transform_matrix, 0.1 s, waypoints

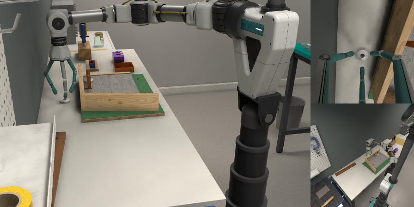R 597 -501 44, 0 0 -100, -87 50 0, 57, tips 0 -35 200, 30 17 200, -31 18 200. Base. Camera 782 961 614, -35 -85 -40, -93 37 1
matrix: -0.501 -0.865 0.003 0.597 -0.865 0.501 0.001 -0.501 -0.002 -0.002 -1.000 0.044; gripper: 0.057; thumb: 0.000 -0.035 0.200; index: 0.030 0.017 0.200; middle: -0.031 0.018 0.200
base: 0.000 0.000 0.000

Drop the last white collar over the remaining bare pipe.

matrix: -0.496 -0.868 0.005 0.597 -0.868 0.496 0.007 -0.501 -0.008 -0.001 -1.000 0.043; thumb: 0.000 -0.034 0.200
base: 0.000 0.000 0.001
